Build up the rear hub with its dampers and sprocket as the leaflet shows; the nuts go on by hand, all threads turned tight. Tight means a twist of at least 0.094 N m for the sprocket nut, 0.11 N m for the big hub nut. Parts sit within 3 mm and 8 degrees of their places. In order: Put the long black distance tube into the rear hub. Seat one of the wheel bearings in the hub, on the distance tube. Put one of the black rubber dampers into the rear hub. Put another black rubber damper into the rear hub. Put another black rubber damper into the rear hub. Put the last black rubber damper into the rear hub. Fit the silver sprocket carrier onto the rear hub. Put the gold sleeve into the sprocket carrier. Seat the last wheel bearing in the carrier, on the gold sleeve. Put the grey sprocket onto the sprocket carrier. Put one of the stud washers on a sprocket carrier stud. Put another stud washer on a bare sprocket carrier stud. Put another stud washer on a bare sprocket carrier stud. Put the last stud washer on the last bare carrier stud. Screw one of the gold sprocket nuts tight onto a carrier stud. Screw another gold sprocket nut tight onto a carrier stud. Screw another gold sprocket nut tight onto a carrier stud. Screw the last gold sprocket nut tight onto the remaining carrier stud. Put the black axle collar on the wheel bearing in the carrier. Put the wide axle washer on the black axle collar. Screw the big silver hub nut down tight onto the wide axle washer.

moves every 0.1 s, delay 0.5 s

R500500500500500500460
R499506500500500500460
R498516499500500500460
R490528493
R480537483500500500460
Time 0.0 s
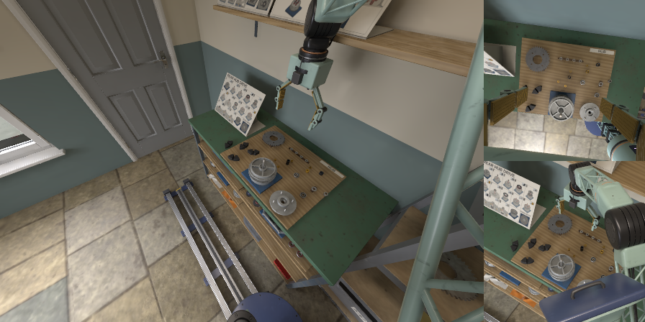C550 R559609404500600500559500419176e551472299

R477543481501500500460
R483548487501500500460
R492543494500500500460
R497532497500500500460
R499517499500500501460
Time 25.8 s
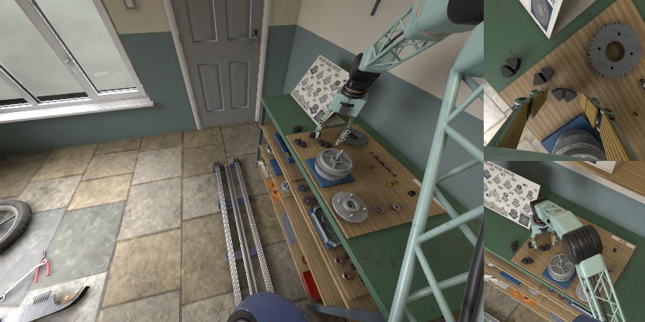C550 R616644414500600500585500447090e583498319

hold
R500499500501500500476
hold
hold
hold
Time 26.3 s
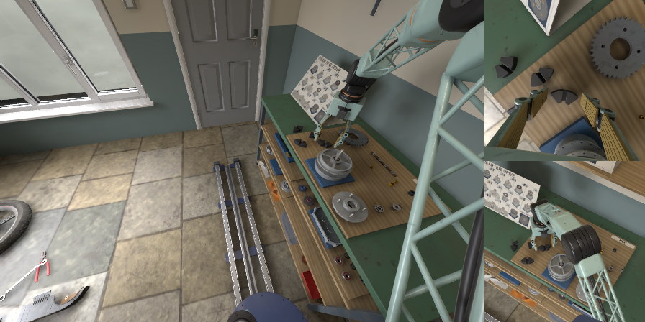C550 R616650414500600500585500447090e584500320

hold
hold
hold
hold
R500490500499500500494
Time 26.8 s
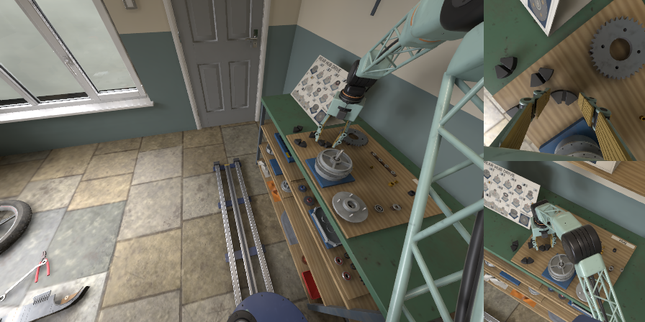C550 R616650414500600500585500447075e584500320

R499478498499499500500
R497463492500495500500
R494457484500489500500
R489457469500480500500
R484464455499471500500
R481470448499467500500
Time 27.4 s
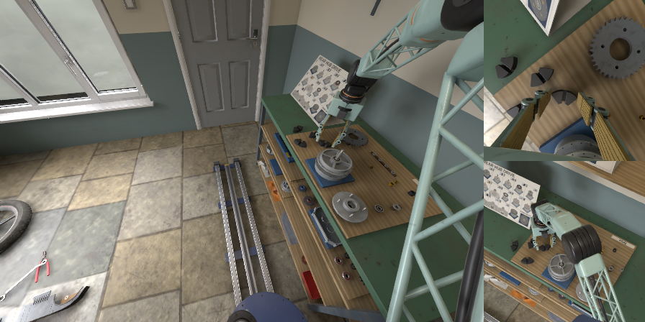C550 R616648414500600500585500447071e584499319

R481474447498466501500
R484483454497471501500
R487492464496477501500
R492506479496486501500
R497515491497493501500
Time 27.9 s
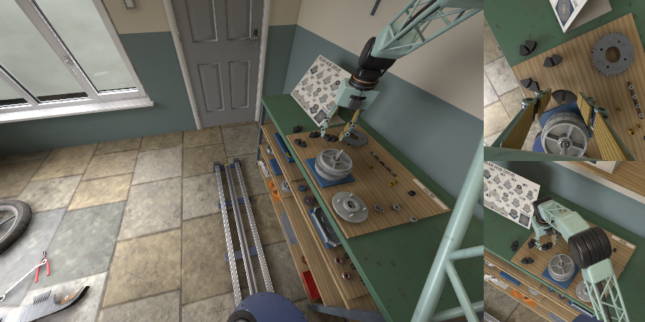C550 R611628401501600502597500474071e578482304

R500514498
R500505499
R500499500
hold
hold
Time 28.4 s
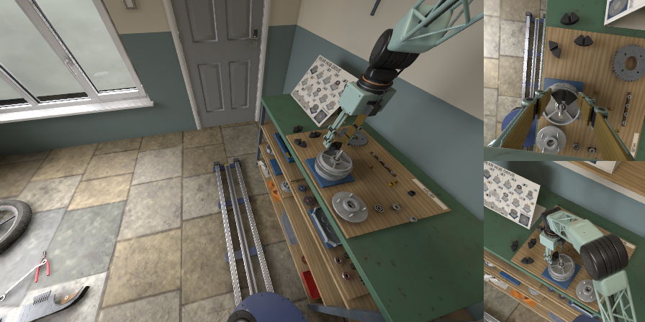C550 R604621380501600502598499521071e573467288

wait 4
R500503500
R500507500
R500508500
R500506500
hold
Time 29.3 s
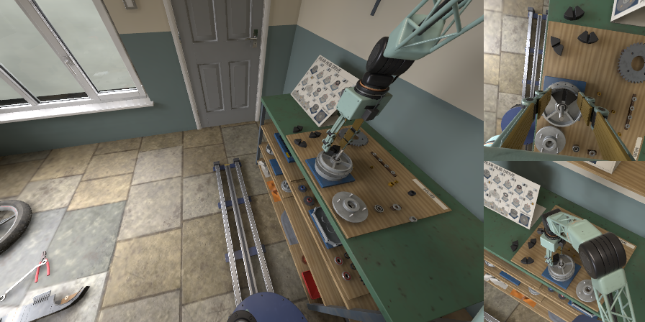C550 R603625379500600501597500523071e574469290

hold
hold
hold
R500503500
R500506500
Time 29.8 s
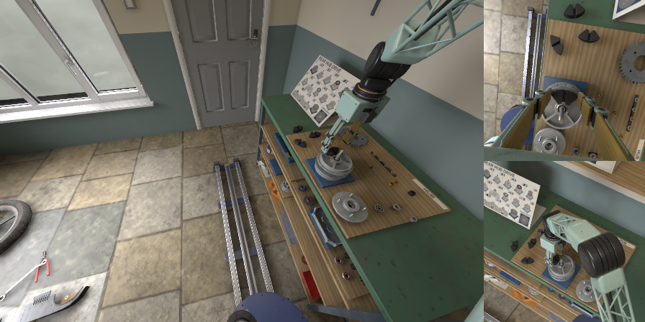C550 R604628379500600501597500523071e574470291

R500508500
R500506500
R500503500
R500501500
hold
hold
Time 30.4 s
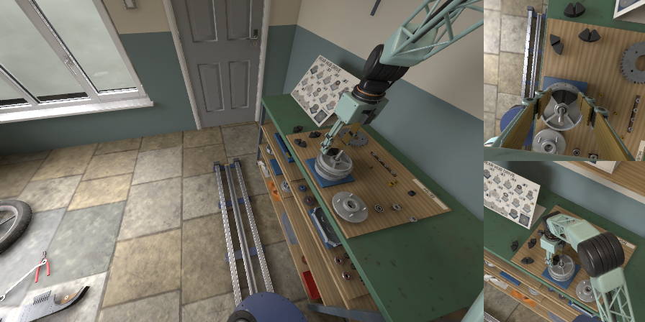C550 R603629379500600501597500523071e574470292

R500500500500500500514
hold
hold
hold
hold
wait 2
